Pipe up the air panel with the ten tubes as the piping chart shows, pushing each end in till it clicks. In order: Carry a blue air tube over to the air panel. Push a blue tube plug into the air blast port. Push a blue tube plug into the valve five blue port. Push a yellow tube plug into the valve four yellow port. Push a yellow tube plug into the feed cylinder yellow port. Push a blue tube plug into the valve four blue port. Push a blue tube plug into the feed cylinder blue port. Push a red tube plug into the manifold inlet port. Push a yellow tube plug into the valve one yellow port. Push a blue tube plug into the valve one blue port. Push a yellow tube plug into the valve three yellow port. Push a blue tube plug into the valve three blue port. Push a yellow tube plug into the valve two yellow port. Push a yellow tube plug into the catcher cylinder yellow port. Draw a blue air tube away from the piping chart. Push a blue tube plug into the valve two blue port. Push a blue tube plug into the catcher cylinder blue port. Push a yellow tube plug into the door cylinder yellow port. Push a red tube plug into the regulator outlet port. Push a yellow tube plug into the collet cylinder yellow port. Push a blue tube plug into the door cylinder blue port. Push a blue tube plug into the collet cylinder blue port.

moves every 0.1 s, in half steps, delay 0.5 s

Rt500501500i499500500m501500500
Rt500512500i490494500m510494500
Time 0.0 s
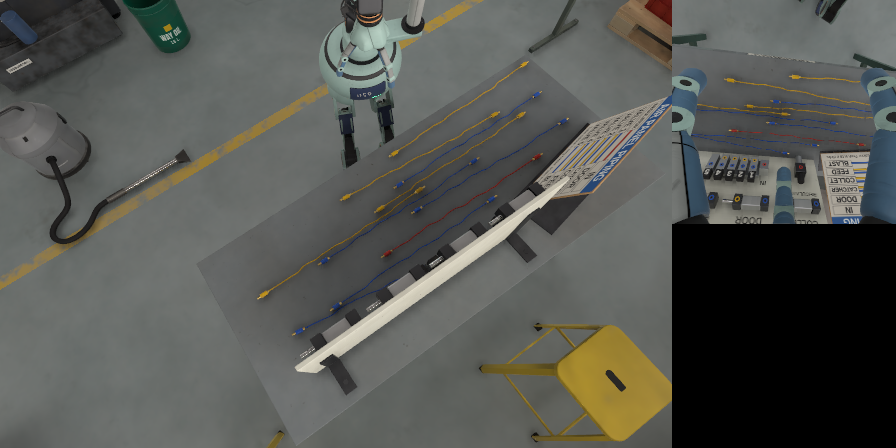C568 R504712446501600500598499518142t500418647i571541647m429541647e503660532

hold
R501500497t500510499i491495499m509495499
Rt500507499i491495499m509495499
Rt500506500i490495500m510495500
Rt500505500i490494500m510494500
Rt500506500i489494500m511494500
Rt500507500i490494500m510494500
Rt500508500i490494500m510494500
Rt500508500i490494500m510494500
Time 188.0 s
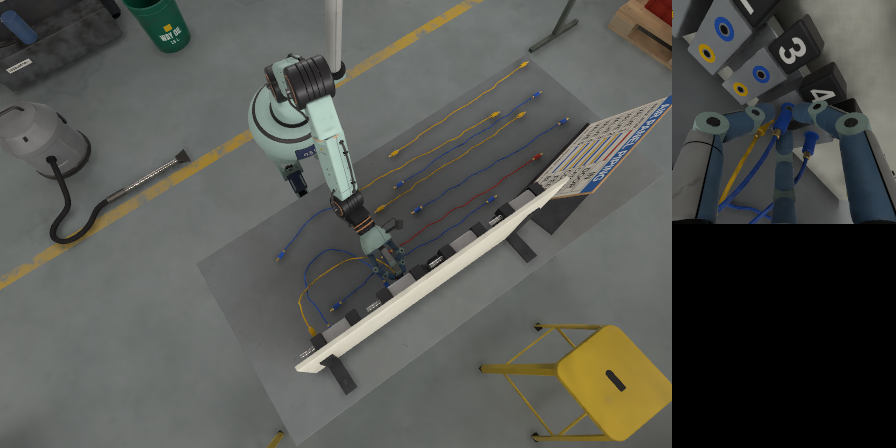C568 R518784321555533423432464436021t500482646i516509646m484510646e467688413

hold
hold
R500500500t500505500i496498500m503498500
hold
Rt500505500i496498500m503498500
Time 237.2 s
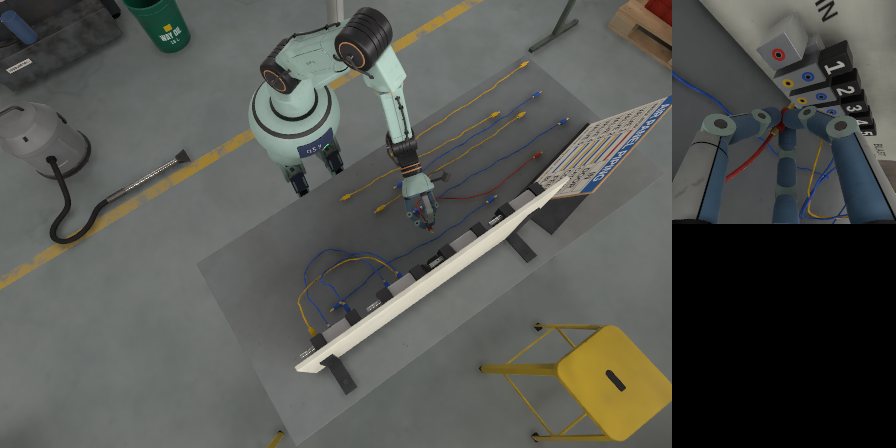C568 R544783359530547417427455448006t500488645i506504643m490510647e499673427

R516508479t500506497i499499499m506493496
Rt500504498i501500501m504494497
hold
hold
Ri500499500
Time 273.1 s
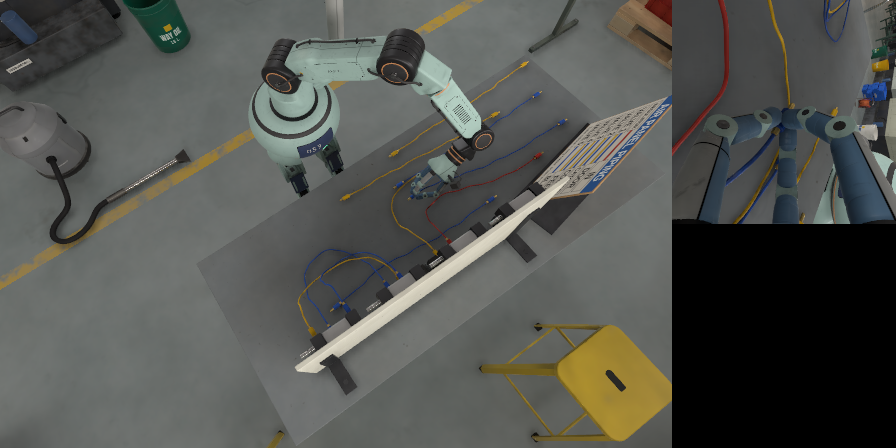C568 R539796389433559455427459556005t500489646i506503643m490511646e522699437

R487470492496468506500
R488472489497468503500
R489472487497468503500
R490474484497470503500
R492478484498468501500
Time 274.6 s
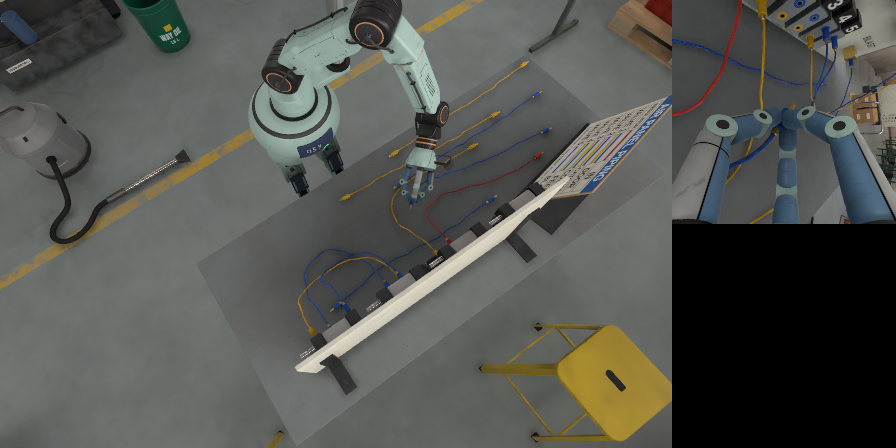C568 R534780378479552417410457496005t500489646i506503643m490510646e507673442

R501496472503468501500
R503498471504468499500
R503498471504468499500
R504500469503468501500t500507497i498498499m507492496
R507500466503468501500t500508496i497498498m508491495
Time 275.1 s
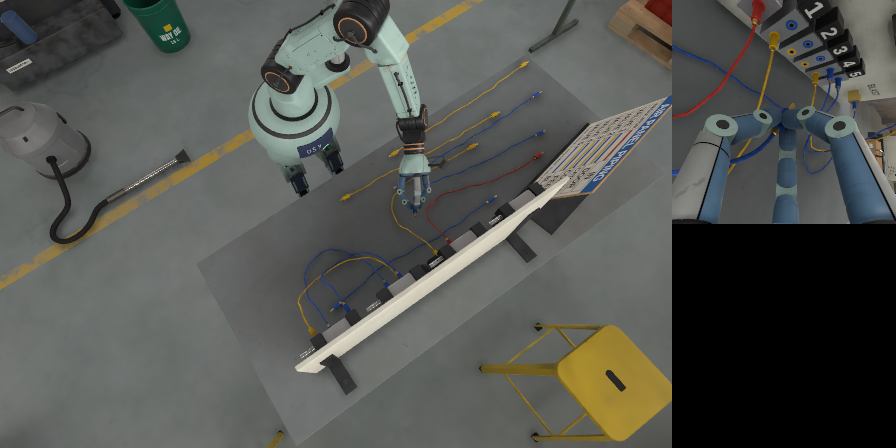C568 R534777371504553415415457470005t500489646i506503643m490510646e499667438

R509502461504468499500i496497498m509491494
R512506456504468499500
R521512446504472501500t500508496
R529518439505478502500
R529520445503488503500
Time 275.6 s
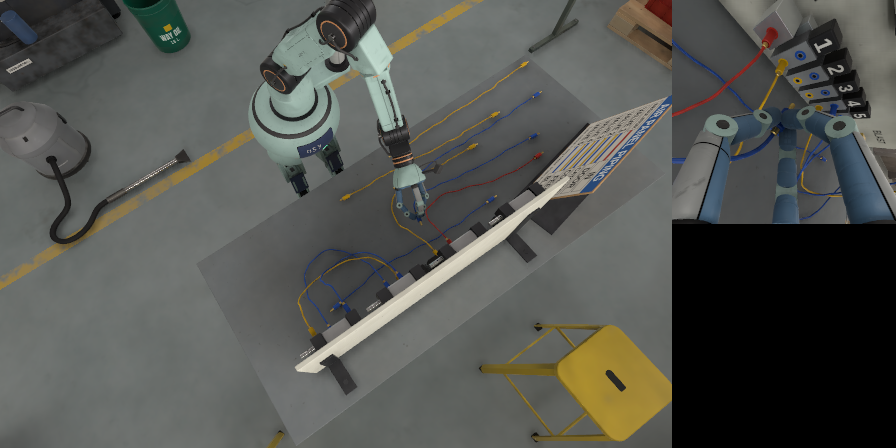C568 R536777363528555421428457445005t500489646i506502643m490510646e491664432

R524516460503498501500
R514508480
R504502494500500500500t500507497i498499499m506492496
Rt500506498i500500499m505493497
hold
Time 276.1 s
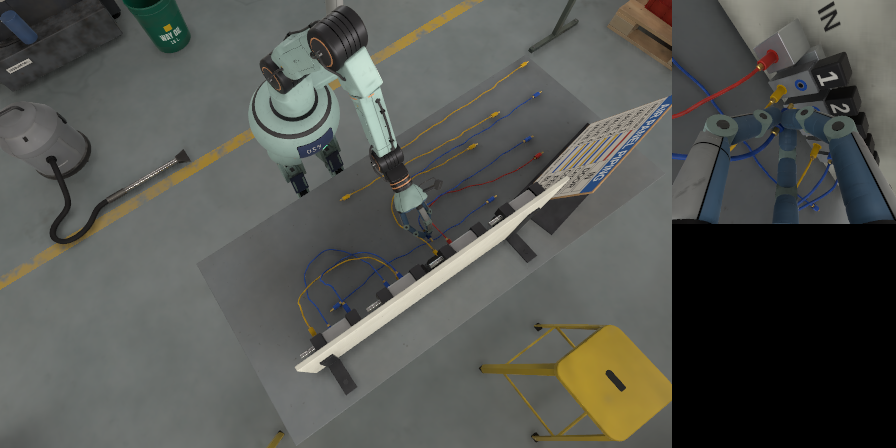C568 R542780349545558432444459428005t500489646i505502643m490510646e486667422

Rt500506497
Rt500505497i500501500m503494497
R502500499t500504498i500501501
R507500495497498497500
R512502492494496496500t500505498m504493497
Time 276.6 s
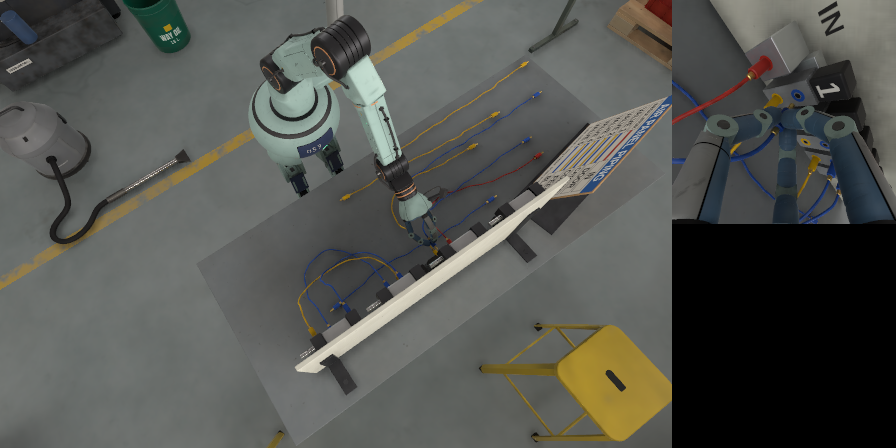C568 R544782345545559432444459428005t500489646i506502643m490510647e487670418

R511502490495498498500
R506502492
R502502495m504494497
R501504496
R501502496
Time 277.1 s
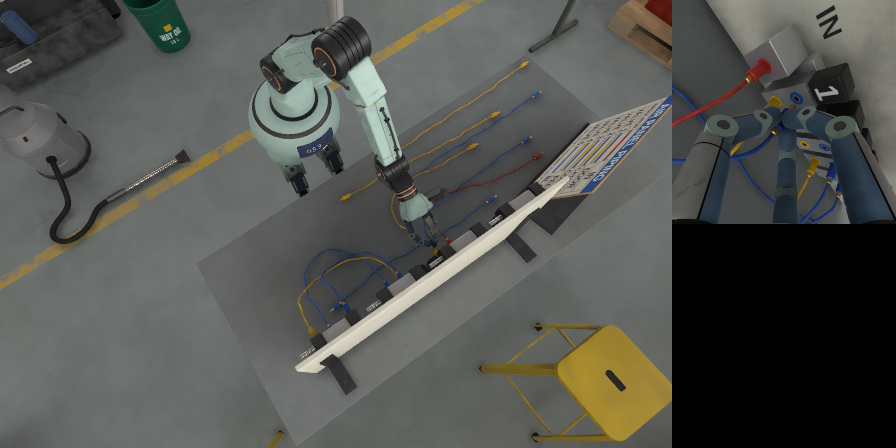C568 R545782344546557432444459428006t500489646i506503644m489511646e487670418

R501502496
R501500497
R501500497
R503498497
R503500497
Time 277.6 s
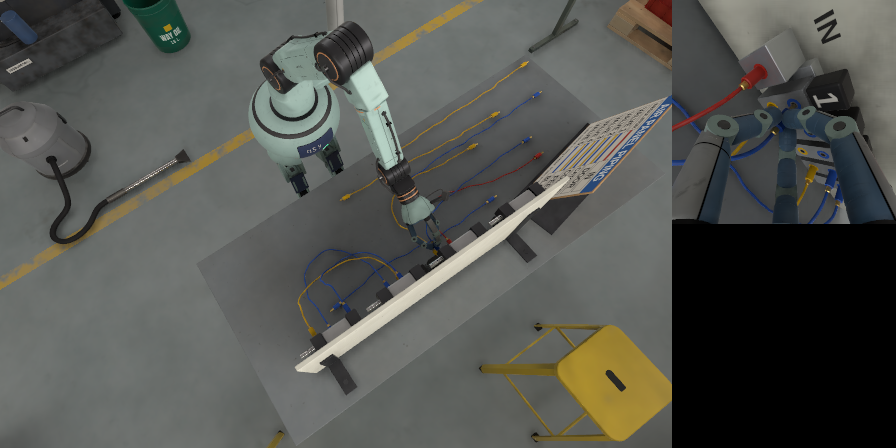C568 R546782343547556431444458428006t500489646i506503644m489511646e488672417

R505500496
R504500494t500506497i498499499m506494497
R504500492t500507496i497498498m507493496
Rt500508495i495498497m509492495
Rt500509495i495497496m510492494
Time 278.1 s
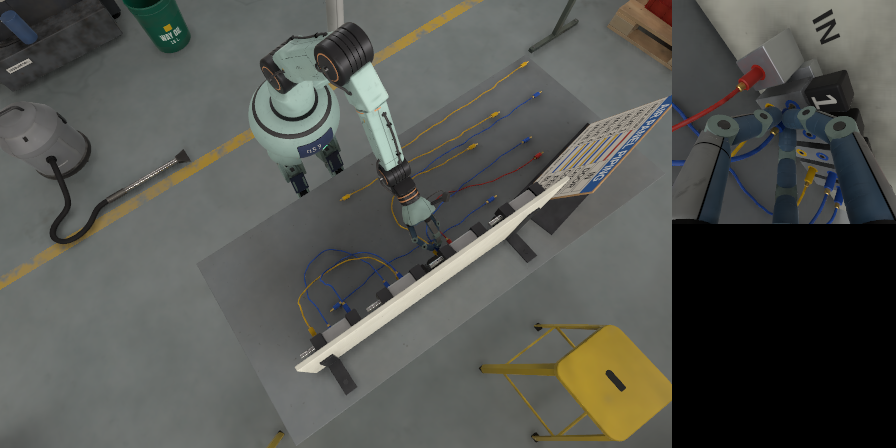C568 R547782342547556431444458428006t500489646i506503644m489510646e489673416

R503502497t500510495i494497496m512491493
Ri494496496
hold
Rt500507496i495497497m509493495
Rt500503499i498499499m503498499
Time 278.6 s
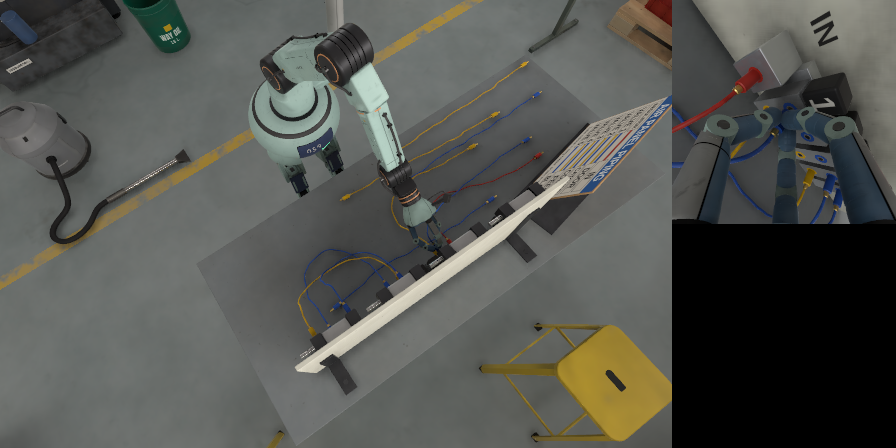C568 R547782341547556431444458428005t500490645i505503643m489510646e489673416

Rt500499500i501501500m499500500
Rt500497500i503502500m497501500
Rt500495500i505503501m496502500
hold
Rt500497500i504502501m498501500
Rt500497500i505503501m499498500
